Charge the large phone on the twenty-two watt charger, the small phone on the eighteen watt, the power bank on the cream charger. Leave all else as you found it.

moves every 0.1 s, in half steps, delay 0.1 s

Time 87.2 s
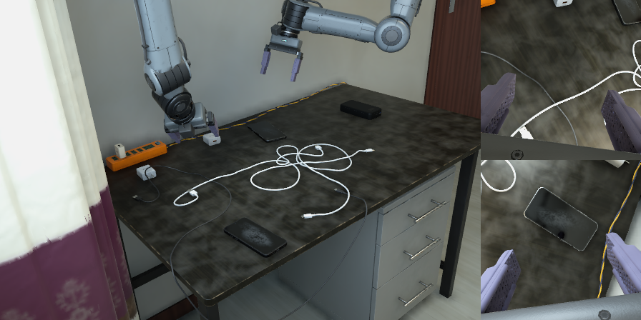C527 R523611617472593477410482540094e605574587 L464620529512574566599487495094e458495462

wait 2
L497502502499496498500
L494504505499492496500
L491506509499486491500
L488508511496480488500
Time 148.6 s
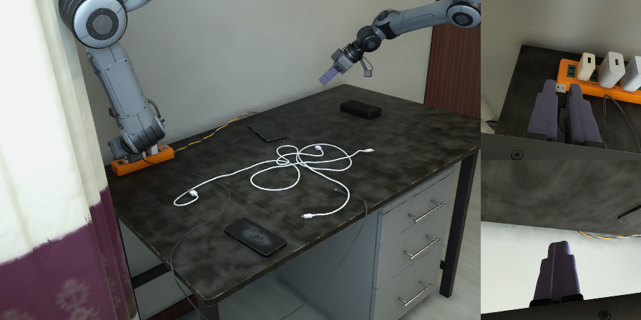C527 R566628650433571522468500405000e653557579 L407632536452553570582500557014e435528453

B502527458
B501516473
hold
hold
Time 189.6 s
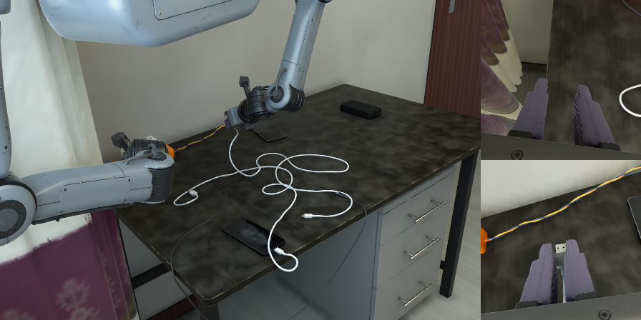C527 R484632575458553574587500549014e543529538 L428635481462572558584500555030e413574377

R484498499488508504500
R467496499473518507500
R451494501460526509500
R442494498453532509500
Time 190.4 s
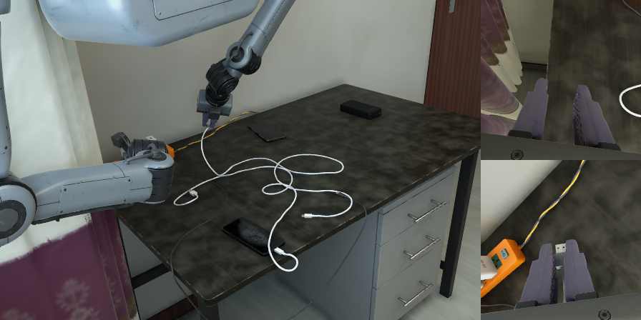C527 R463629573473583549596528505014e538515548 L428635481462572558584500555030e413574377

R437490491447536511500
R436490490447536511500
R434488491447536511500
R434488491447536511500
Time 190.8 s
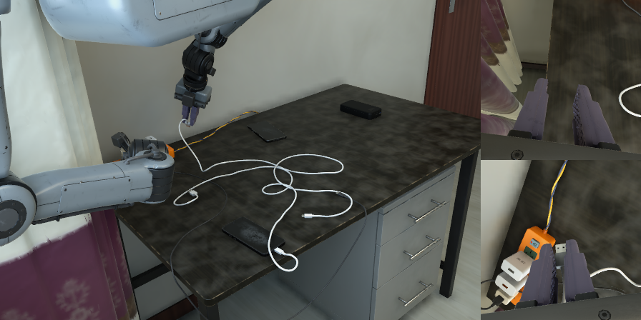C527 R449627572474595520589531467014e532522549 L428635481462572558584500555030e413574377

R433486489448536513500
R431486490449534512500
R430486491449534512500
R430484491449534512500
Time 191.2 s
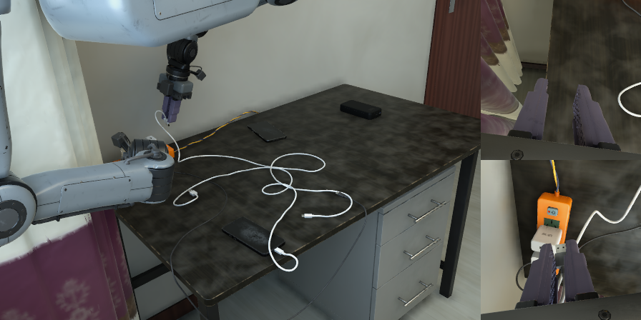C527 R434623570467594490573519434014e520532549 L428635481462572558584500555030e413574377

R431492490451532511500
R434506491457530509500
R450526489475520506500
R472542488491506504500
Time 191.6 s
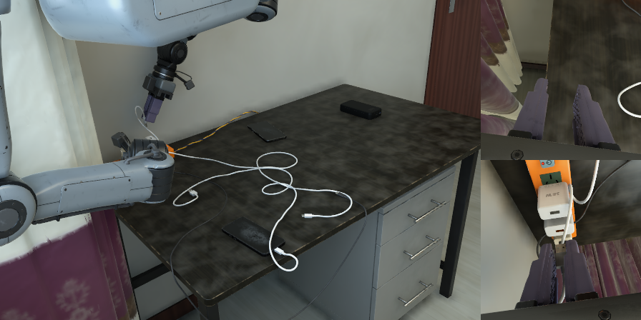C527 R421623568457586471557501418014e509539548 L428635481462572558584500555030e413574377

R489538491
R495520496
R498508501502500499500
hold
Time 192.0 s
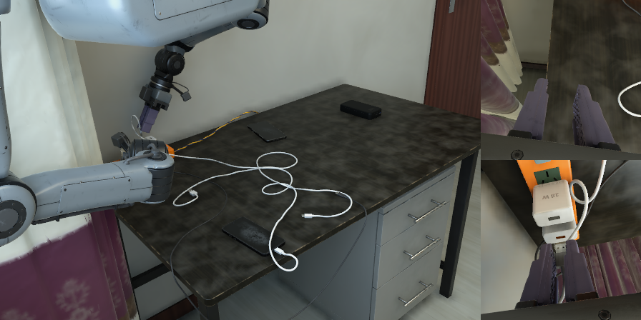C527 R418630566456585470557500418014e503542546 L428635481462572558584500555030e413574377

R500500500
hold
R500500500
R496506498508500497500
R491512494516500491500
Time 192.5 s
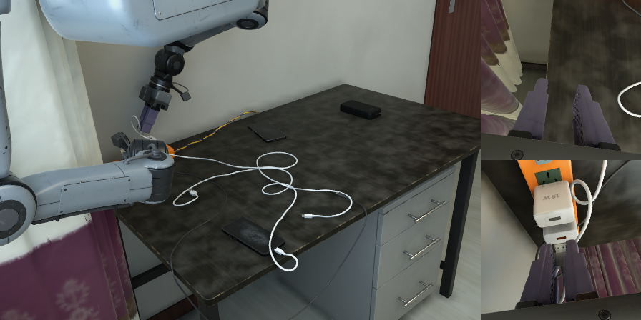C527 R418630566457585471557501418014e503542546 L428635481462572558584500555030e413574377

R489514488519500489500
R489512491519500489500
R492510496514500492500
R496506498509500496500
